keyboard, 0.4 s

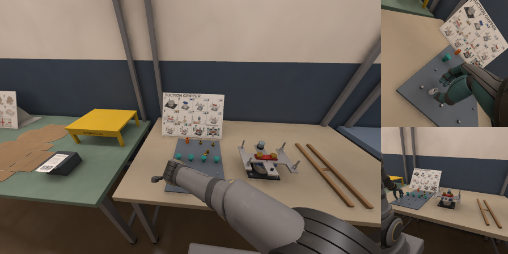R -50 518 348, 0 100 0, 8 0 100, 24, tips 13 21 104, 20 58 106, 5 58 105. Base. Camera 562, 0 57 82, 100 0 0

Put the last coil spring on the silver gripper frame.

> f17 s1 x12 thumb 0 5 1 index 0 -9 0 middle 0 -7 0
